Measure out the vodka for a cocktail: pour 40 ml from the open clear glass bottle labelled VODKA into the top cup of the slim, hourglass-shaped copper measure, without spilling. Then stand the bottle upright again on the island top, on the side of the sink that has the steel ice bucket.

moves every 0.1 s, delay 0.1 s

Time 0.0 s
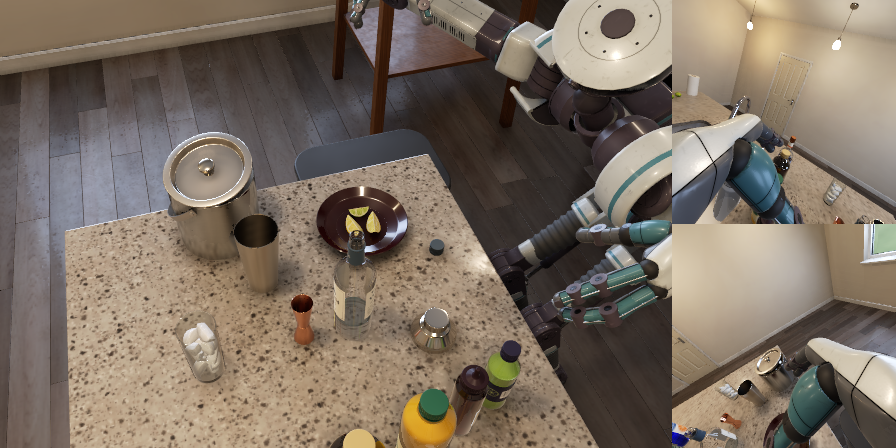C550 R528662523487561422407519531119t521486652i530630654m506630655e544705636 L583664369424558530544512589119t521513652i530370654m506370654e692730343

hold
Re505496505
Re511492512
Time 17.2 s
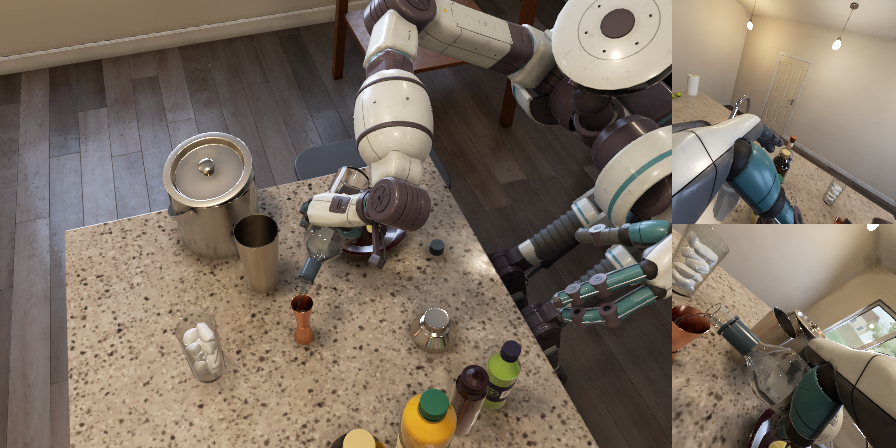C550 R498741450499593537407486533041t522523651i530585652m507585654e534667532 L583664369424558530544512589119t521513652i530370654m506370654e692730343

hold
hold
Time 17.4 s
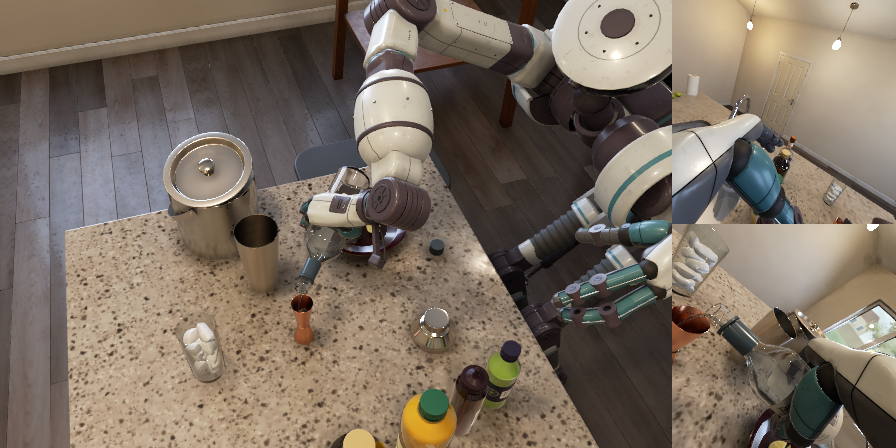C550 R498741450499593537407486533041t522523651i530585652m506584654e534667532 L583664369424558530544512589119t521513652i530370654m506370654e692730343

hold
hold
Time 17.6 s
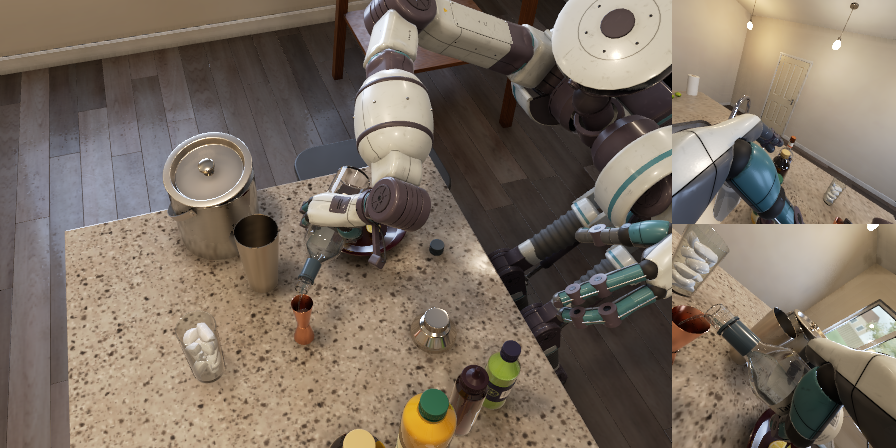C550 R498741450499593537407486533041t522523651i529585652m506584654e534667532 L583664369424558530544512589119t521513652i530370654m506370654e692730343

hold
R501497500
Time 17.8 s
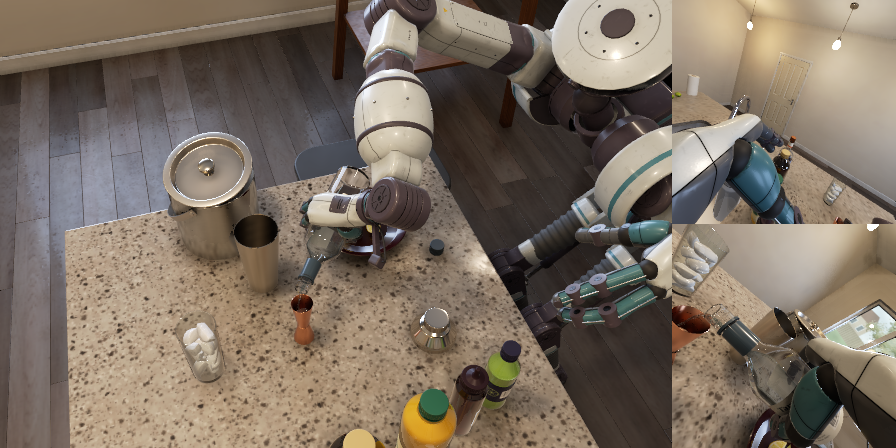C550 R498741450499593537407486533041t522523651i529585652m506584654e534667532 L583664369424558530544512589119t521513652i530370654m506370654e692730343

R501497500501500499500
hold
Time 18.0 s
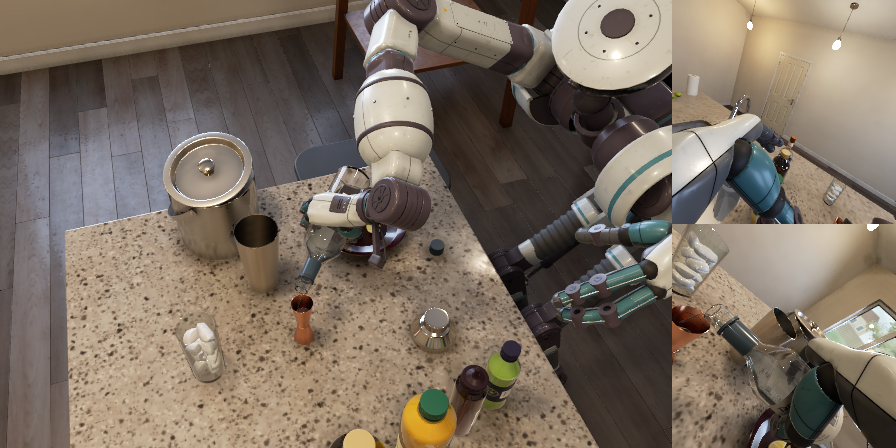C550 R499741451500593538407486533041t522523651i529585652m506584654e534667532 L583664369424558530544512589119t521513652i530370654m506370654e692730343

hold
hold
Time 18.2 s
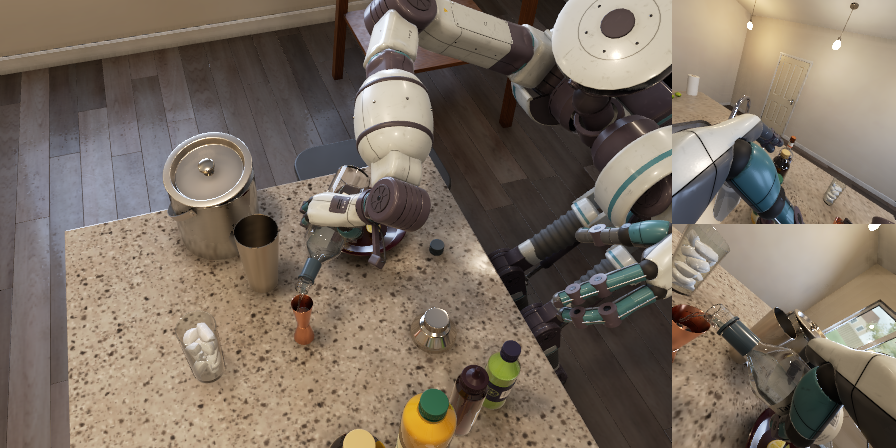C550 R499741450500593538407486533041t522523651i529585652m506584654e534667532 L583664369424558530544512589119t521513652i530370654m506370654e692730343

R500498500
hold
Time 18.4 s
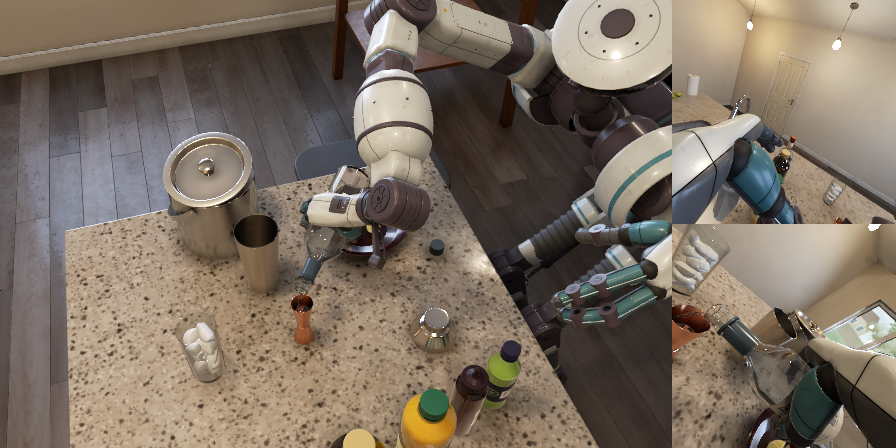C550 R498741450500593538407486533041t522523651i529585652m506584654e534667532 L583664369424558530544512589119t521513652i530370654m506370654e692730343

hold
hold
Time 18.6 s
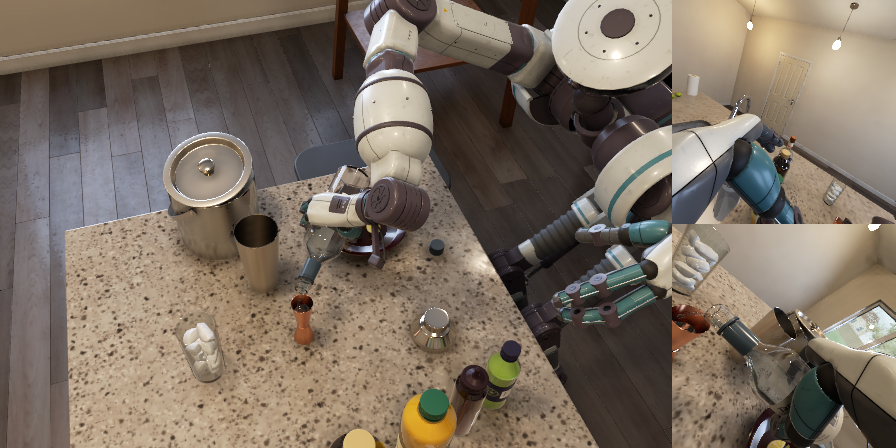C550 R498741450500593538407486533041t522523651i529585652m506584654e534667532 L583664369424558530544512589119t521513652i530370654m506370654e692730343

hold
hold
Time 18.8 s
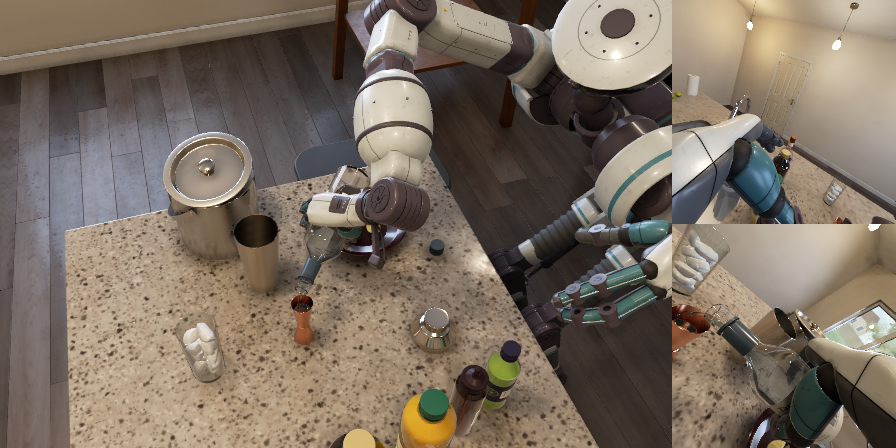C550 R498741450500593538407486533041t522523651i529585652m506584654e534667532 L583664369424558530544512589119t521513652i530370654m506370654e692730343

hold
hold
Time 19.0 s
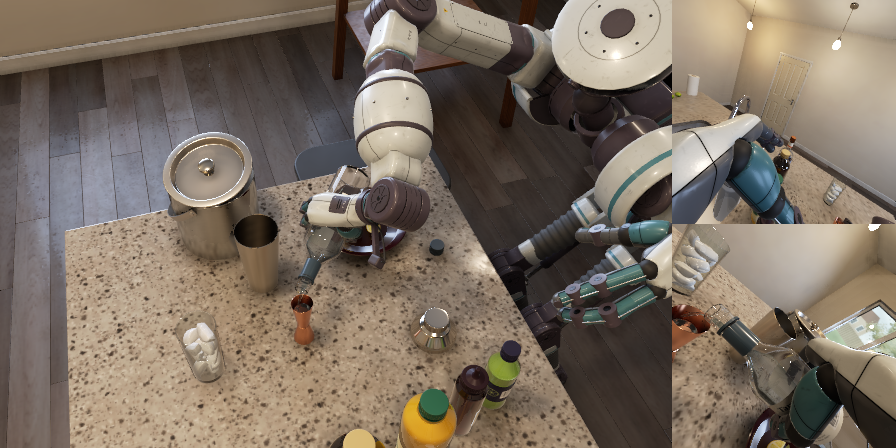C550 R498741450500593538407486533041t522523651i529585652m506584654e534667532 L583664369424558530544512589119t521513652i530370654m506370654e692730343

hold
hold
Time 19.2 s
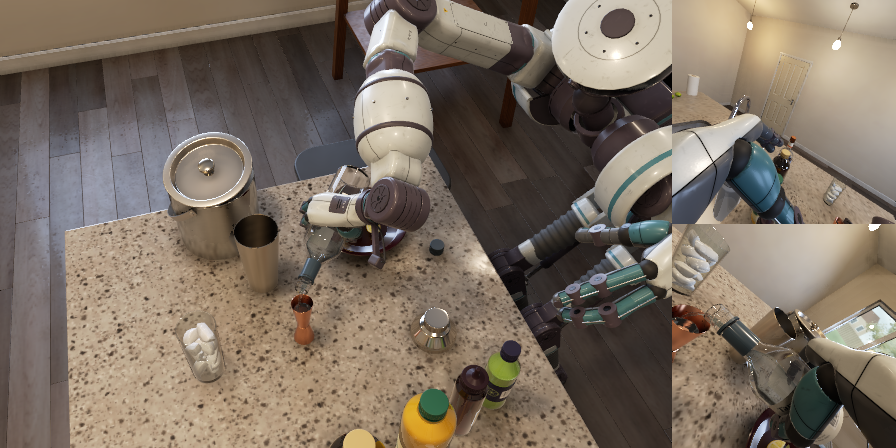C550 R498741450500593538407486533041t522523651i529585652m506584654e534667532 L583664369424558530544512589119t521513652i530370654m506370654e692730343

hold
hold
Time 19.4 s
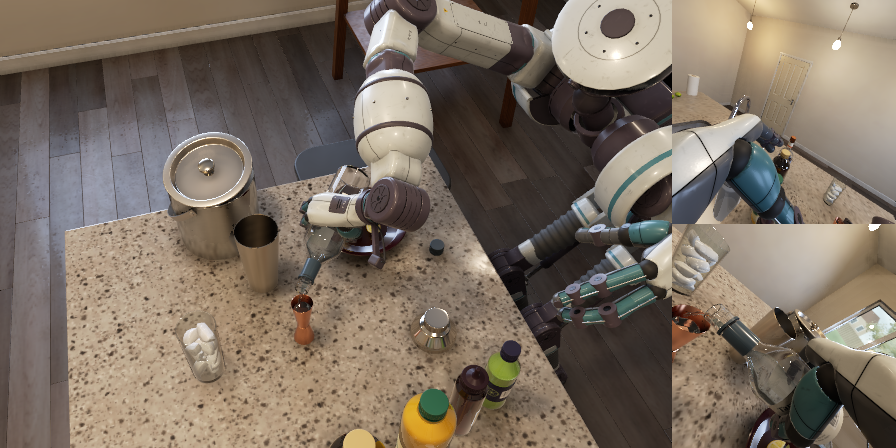C550 R498741450500593538407486533041t522523651i529585652m506584654e534667532 L583664369424558530544512589119t521513652i530370654m506370654e692730343

hold
R500499499499500501500t500529495i500482497
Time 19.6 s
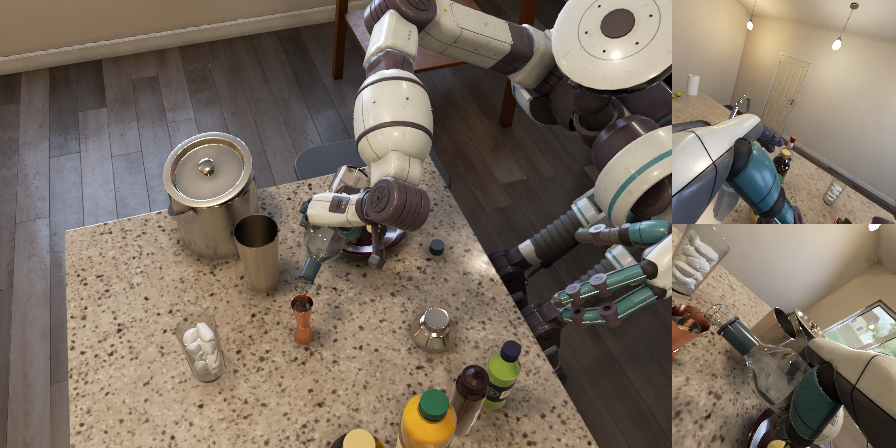C550 R498741450500593538407486533041t522523651i529585652m506584654e534667532 L583664369424558530544512589119t521513652i530370654m506370654e692730343

R500503498497500501500
R500506498494500502500
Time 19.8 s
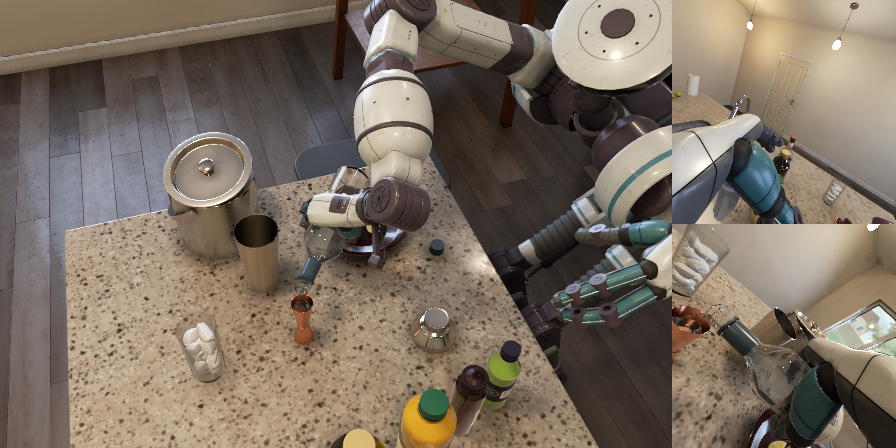C550 R498742450499593536407486533042t521523651i530586653m506585654e533667533 L583664369424558530544512589119t521513652i530370654m506370654e692730343

R500507498493500503500
R500506497492500503500
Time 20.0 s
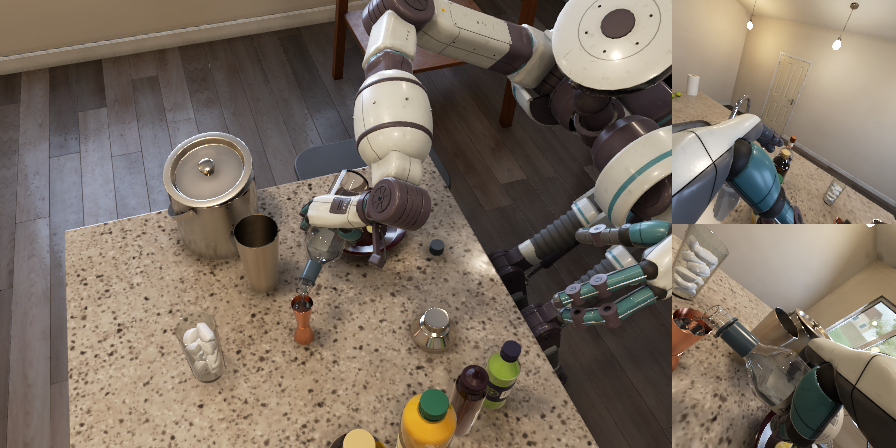C550 R498744449497595531407486534042t520523651i530586653m506585654e532668534 L583664369424558530544512589119t521513652i530370654m506370654e692730343

R500504497493500502500
R500502499494500502500
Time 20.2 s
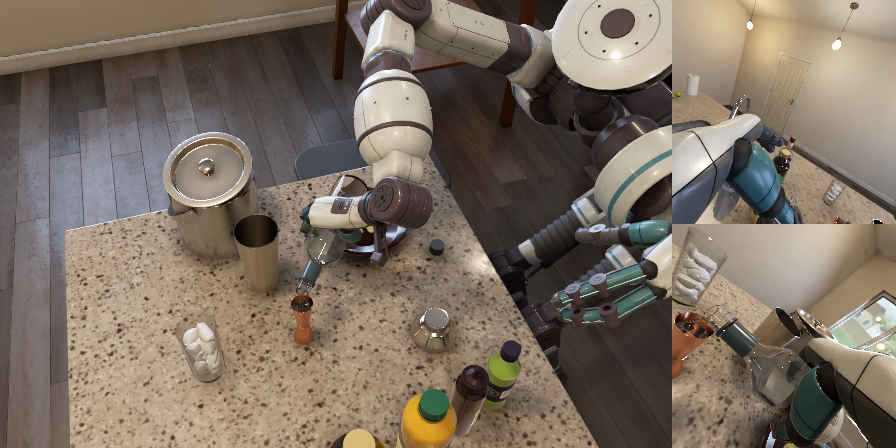C550 R498745448495597525407486535042t520523651i530585653m506585654e532669536 L583664369424558530544512589119t521513652i530370654m506370654e692730343

R500500499496500501500
R500499500498500500500t503530495
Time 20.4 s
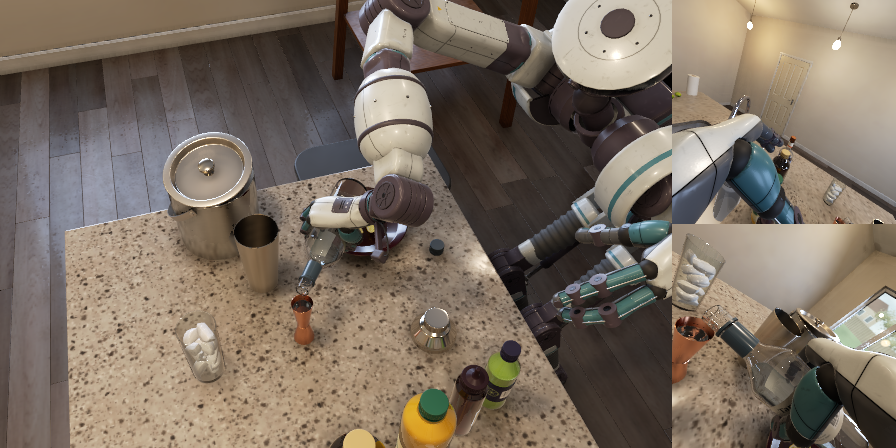C550 R498746448494597523408486535042t520523651i530585653m506585654e531669537 L583664369424558530544512589119t521513652i530370654m506370654e692730343

R500499500499500500500
hold
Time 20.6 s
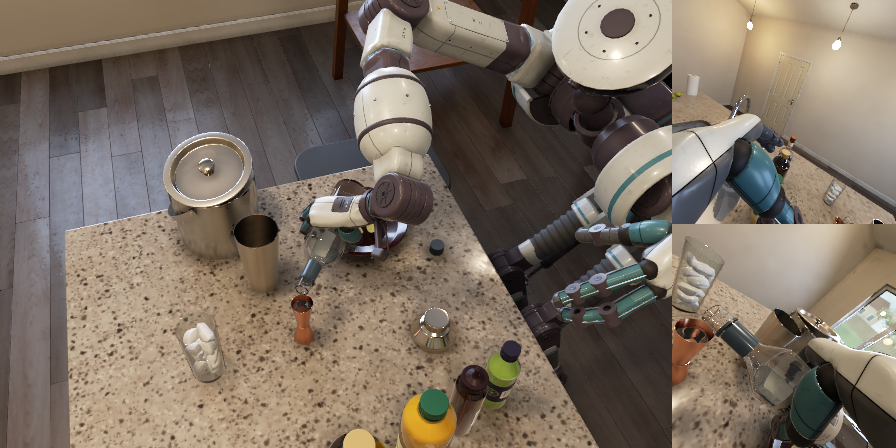C550 R498746448494598521408486536042t520523652i530585653m506585654e531670538 L583664369424558530544512589119t521513652i530370654m506370654e692730343

hold
hold
